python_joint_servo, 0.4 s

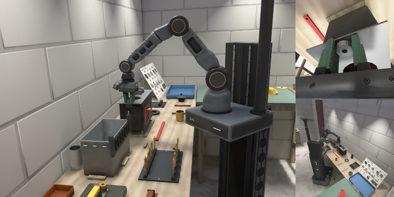R joints 45 29 101 0 49 102, 390 -325 225, 0 0 -100, 55 -83 0, 25. Torso joints 585. Base. Camera 1008 897 594, -50 -83 -26, -85 53 -4
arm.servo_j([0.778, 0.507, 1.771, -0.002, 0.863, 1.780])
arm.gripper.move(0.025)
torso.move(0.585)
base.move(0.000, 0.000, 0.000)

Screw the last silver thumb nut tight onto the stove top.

arm.servo_j([0.778, 0.508, 1.770, -0.002, 0.862, 1.736])
arm.gripper.move(0.016)
